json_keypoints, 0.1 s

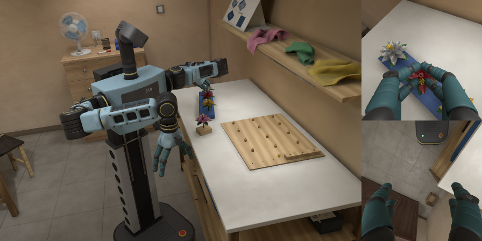R 504 -139 327, 0 0 -100, 0 100 0, 112, tips 19 -66 131, 19 66 131, -19 66 131, -19 -66 131. L -178 681 150, 3 64 -77, 100 -5 0, 0, tips 19 4 131, 19 -9 130, -19 -13 131, -19 13 131. Base. Camera 1199 -626 956, -69 53 -48, 64 76 -8
{"right": {"points": [504.0, -138.9, 446.7, 503.6, -204.9, 326.8, 503.7, -73.2, 326.6], "thumb": [18.6, -65.8, 131.2], "index": [18.6, 65.7, 131.2], "middle": [-18.6, 65.7, 131.2], "ring": [-18.6, -65.7, 131.2]}, "left": {"points": [-181.8, 604.3, 241.5, -167.7, 680.7, 149.6, -187.6, 681.8, 149.6], "thumb": [18.6, 4.1, 130.7], "index": [18.6, -9.0, 130.2], "middle": [-18.6, -13.0, 130.8], "ring": [-18.6, 13.1, 130.8]}, "base": [0.0, 0.0, 0.000]}

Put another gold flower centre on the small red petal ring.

{"right": {"points": [503.7, -138.9, 446.8, 503.5, -204.9, 326.9, 503.5, -73.2, 326.8]}, "left": {"points": [-182.1, 612.1, 241.4, -167.9, 688.5, 149.5, -187.9, 689.6, 149.5], "thumb": [18.6, 2.0, 129.8], "index": [18.6, -5.5, 129.6], "middle": [-18.6, -8.1, 128.9], "ring": [-18.6, 7.4, 128.9]}, "base": [-0.1, 0.0, 0.000]}
